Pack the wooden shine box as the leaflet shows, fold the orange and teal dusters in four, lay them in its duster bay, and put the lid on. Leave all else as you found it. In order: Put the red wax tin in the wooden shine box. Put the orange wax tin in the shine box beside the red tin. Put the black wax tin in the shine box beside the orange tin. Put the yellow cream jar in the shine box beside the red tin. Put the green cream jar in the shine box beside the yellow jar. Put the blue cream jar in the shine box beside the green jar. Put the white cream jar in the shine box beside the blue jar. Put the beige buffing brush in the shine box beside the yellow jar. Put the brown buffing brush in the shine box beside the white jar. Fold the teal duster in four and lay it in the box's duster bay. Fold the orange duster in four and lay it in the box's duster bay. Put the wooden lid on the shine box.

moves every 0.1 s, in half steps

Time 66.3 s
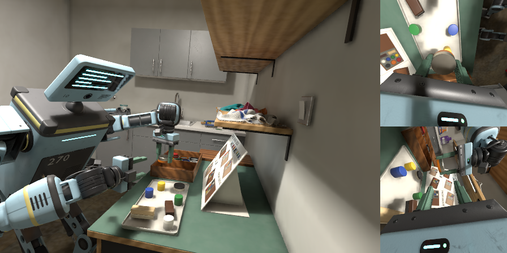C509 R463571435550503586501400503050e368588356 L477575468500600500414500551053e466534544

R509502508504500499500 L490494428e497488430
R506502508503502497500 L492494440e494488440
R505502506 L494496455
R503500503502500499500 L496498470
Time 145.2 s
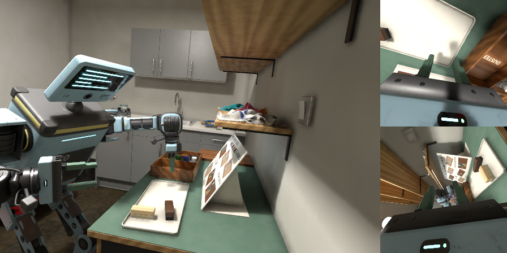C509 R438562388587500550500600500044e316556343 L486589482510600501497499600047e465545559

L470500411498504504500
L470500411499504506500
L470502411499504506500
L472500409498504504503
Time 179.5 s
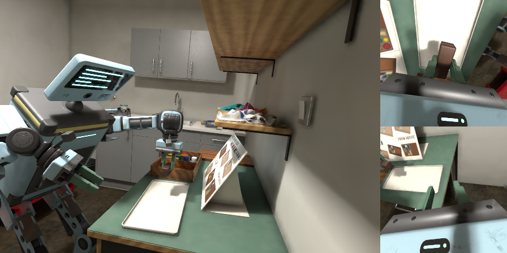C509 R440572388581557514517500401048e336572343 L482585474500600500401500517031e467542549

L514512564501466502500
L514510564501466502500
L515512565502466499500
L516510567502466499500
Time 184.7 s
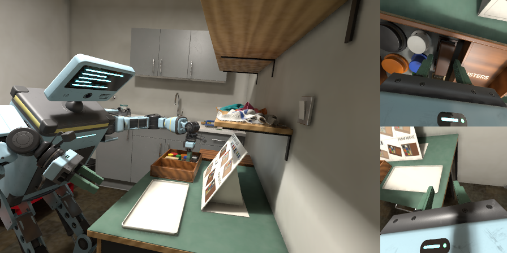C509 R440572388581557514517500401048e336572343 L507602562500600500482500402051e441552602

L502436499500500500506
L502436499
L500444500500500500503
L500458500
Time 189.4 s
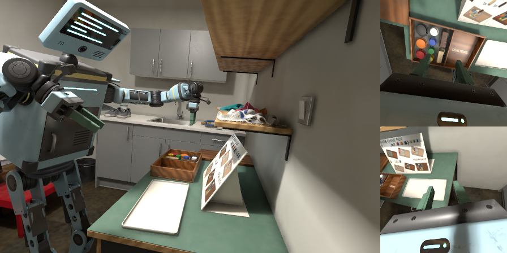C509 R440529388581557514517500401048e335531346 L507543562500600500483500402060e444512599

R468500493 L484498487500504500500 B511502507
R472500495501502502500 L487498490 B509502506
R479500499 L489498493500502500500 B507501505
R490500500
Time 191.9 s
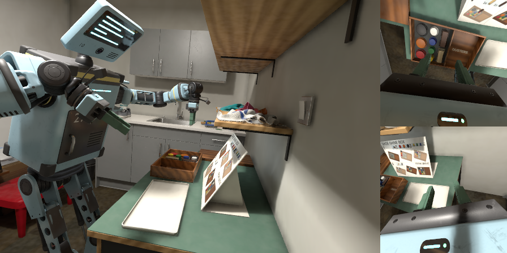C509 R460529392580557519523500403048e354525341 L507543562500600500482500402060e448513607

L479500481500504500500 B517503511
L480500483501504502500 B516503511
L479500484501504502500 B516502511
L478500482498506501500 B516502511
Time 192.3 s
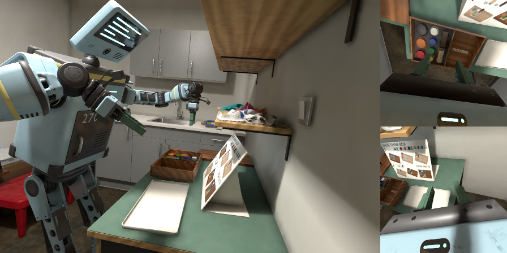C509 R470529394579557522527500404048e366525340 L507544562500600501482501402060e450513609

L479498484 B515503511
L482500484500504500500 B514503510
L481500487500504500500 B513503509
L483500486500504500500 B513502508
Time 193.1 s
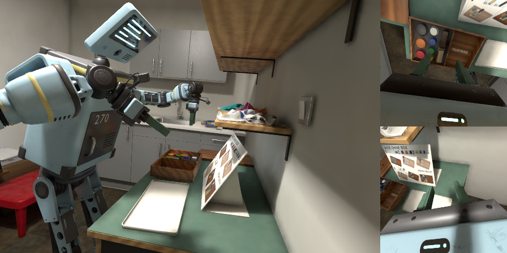C509 R485529398578557526531501405048e385525339 L507544562500600501483501402060e453513613

L492498494 B505501503
B503501502
L499500498
hold
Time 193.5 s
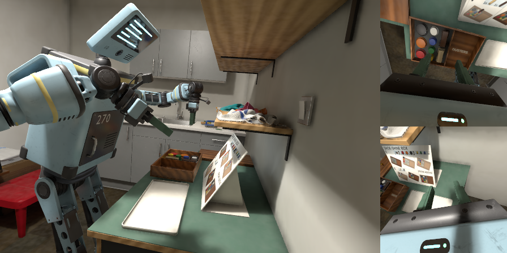C509 R486529399578557526532501405048e387525339 L507543562500600501483501402060e454513613

hold
hold
hold
L512488508499500496500
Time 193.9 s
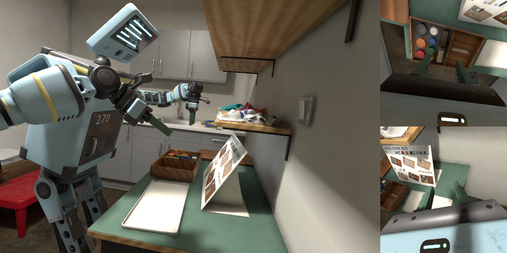C509 R486529398578557526532501405048e387525339 L507543562500600501483501402060e454513613

L524472519498500491496
L537456532497500484500
L545446538496500480497
L550440542495500478500
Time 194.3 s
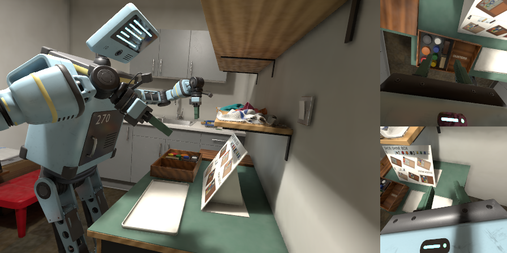C509 R486529399578557526532500405048e387525339 L515533569513599498483500402053e453511614

L551440543498500478497
L551438543498500478500
L551438543497500477497
L551440543497500477500
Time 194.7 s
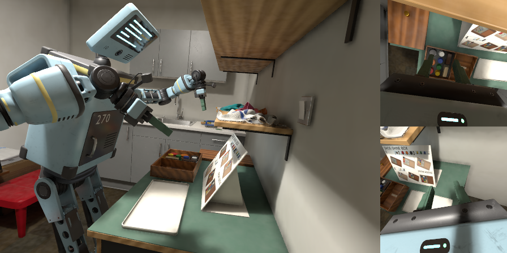C509 R486529398578557526532501405048e387525339 L526520579528596495483500402047e453508614

L554442543495500475500
L561448543495502475500
L567456543497500477500
L573470544498500481500
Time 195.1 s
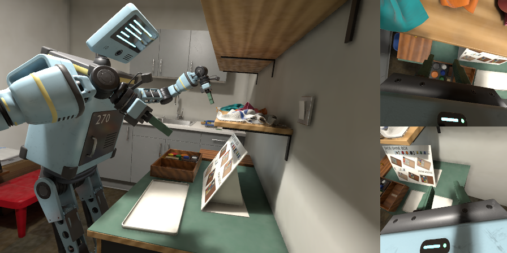C509 R486529399578557526532500405048e387525339 L539509588544590492482500402047e455506613

L575480544498500481497
L580490543498500481500
L578494542498500481500
L572498537499500483500
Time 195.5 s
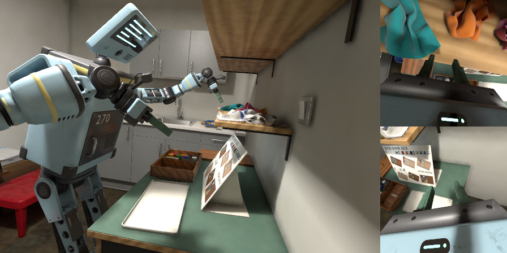C509 R486529399578557526532500405048e387525339 L556507597554583489482499402044e461505608

L562500531499498486500
L550500523498498488500
L534498516501500492500
L518500509501500494500
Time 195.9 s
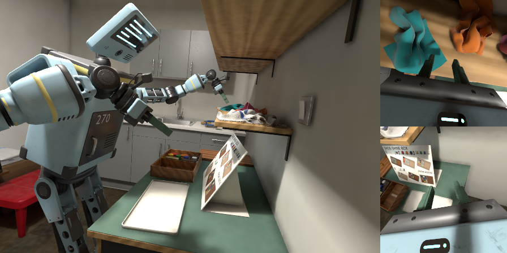C509 R486529399578557526532500405048e387525339 L565507602560579489482500402044e466504604

hold
hold
hold
hold
L504510499
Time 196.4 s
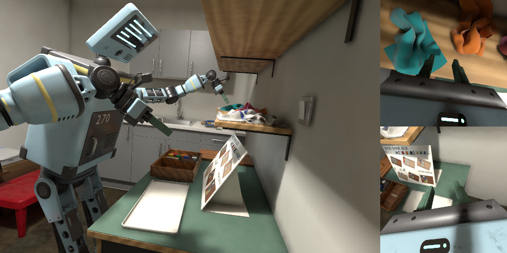C509 R486529399578557526532500405048e387525339 L565507602561579489482500402044e466504604

L509522498
L513536497
L516544497
L514536499
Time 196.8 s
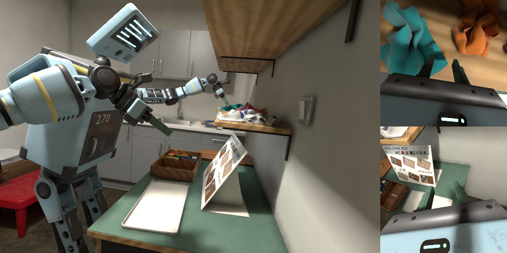C509 R486529399578557526532501405048e387525339 L568514601561579489482500402044e466507603

L509522498
L504510499
hold
hold
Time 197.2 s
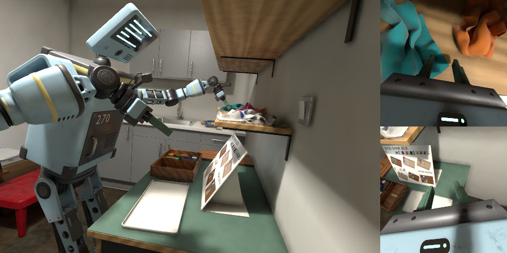C509 R486529399578557526532500405048e387525339 L569517601561579489482500402044e466508603

hold
L500504500
L500508500
L498512501
L498514501
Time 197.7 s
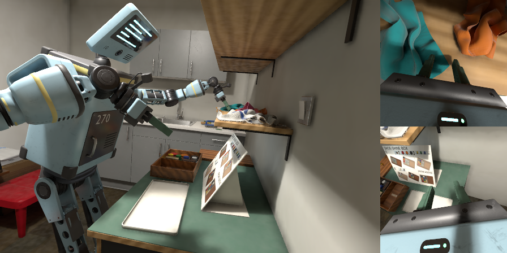C509 R486529398578557526532501405048e387525339 L569518601561579489482500402044e466509604

L500512500
L502508499
hold
hold
hold
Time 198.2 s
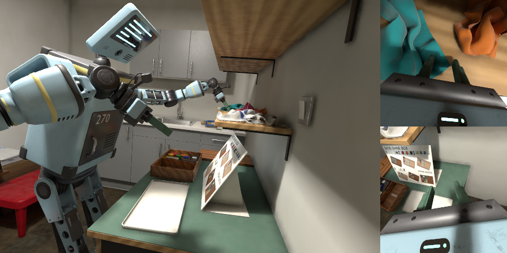C509 R486529398578557526532501405048e387525339 L569519601561578489482500402044e465509604

L502506499500500503496
L502504499500500503492
hold
hold
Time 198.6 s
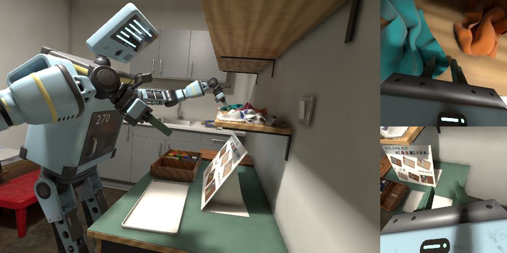C509 R486529399578557526532501405048e387525339 L569519601561579490482500402036e466509604

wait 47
L500504500500500500495
hold
hold
hold
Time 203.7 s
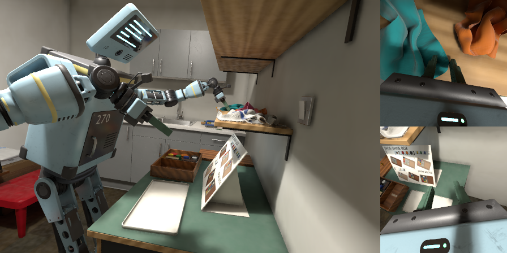C509 R486529399578557526532500405048e387525339 L569519601561578490483501402031e465509604

L502504499498502501496
hold
hold
hold
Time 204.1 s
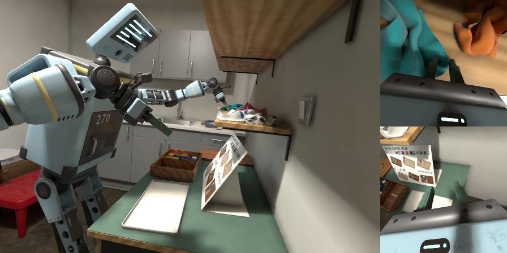C509 R486529398578557526532500405048e387525339 L569519601561578489482500402028e466509604

L500504497501500502496
hold
hold
L500504500498500501500
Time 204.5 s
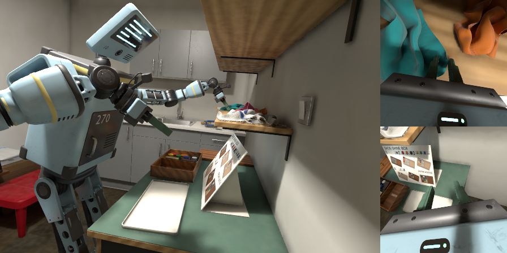C509 R486529398578557526532500405048e387525339 L569519601561579489482501402024e466509604

L500504500498500501496
hold
hold
hold
L502504499500500500496
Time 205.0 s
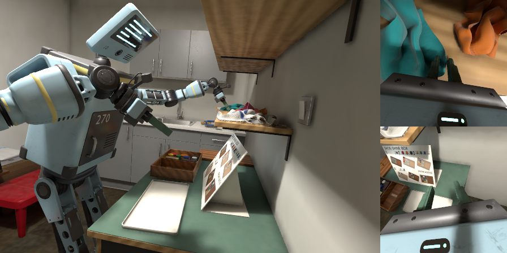C509 R486529398578557526532500405048e387525339 L569519601561579489482500402020e466509604

hold
hold
hold
L500504500500500503492
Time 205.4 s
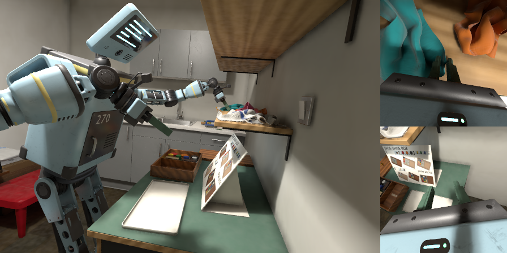C509 R486529399578557526532500405048e387525339 L569519601561578489482500402009e466509604

L500504500500500503492
L502504499500500500495
L502504499500500500500
hold
hold
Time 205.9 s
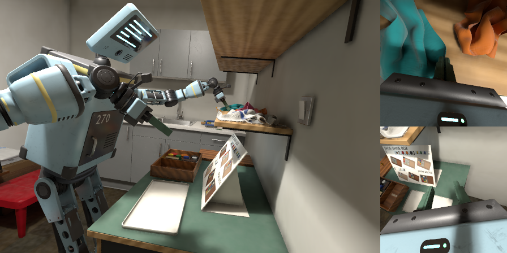C509 R486529398578557526532500405048e387525339 L569519601561579489482500402002e466509604

hold
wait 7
L496488501
L488470502500500503500
L477446501500500503500
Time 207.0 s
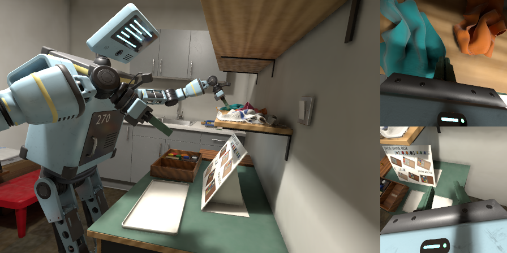C509 R486529399578557526532500405048e387525339 L567515602560579489482499402002e466508604

L465434498501500504500
L451436497501500504500
R500502500 L440450493501500504500
R499508506502494499500 L428468492501498507500
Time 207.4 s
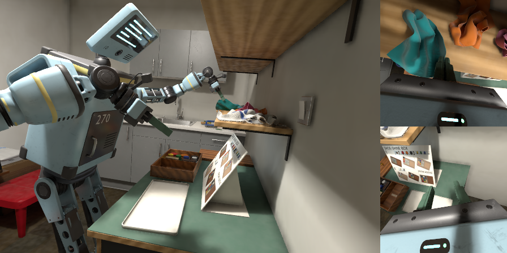C509 R486529399578557527532501405048e387525339 L556503600558581490483500402002e462504607

R499512511505490496500 L420480488502494509500
R498512510505490496500 L418488485501494507500
R496510508505490496500 L416492484501496507500
R498508507503492497500 L418496485499496508500
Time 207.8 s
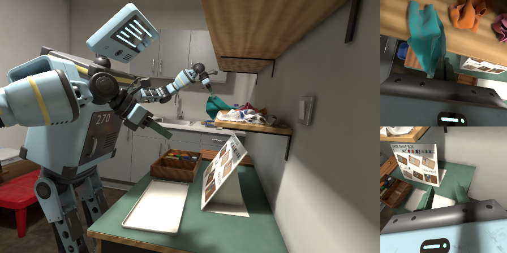C509 R485532401577554534539502408048e383524339 L538500598554584493487501401002e453504614

R499510508503492497500 L418498485498496507500
R499512508503492497500 L418496479499496506500
R498514510503492497500 L420498473501496507500
R497516513505490496500 L428500461496494508500
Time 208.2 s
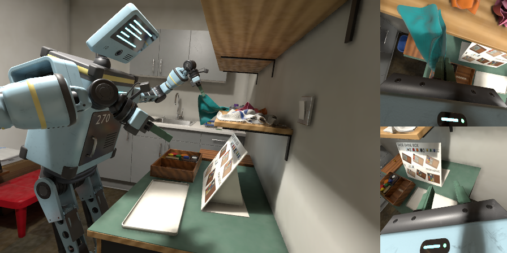C509 R485535403575552540545504411048e381523339 L521499593551586495490500400002e442504620

R499518514506488495500 L437502449492490509500
R497518515506482495500 L448506434486486509500e493494504
R496520517508478494503 L460508424482484510500e507494496
R497520515509480492500 L469508419480484511500e521496491
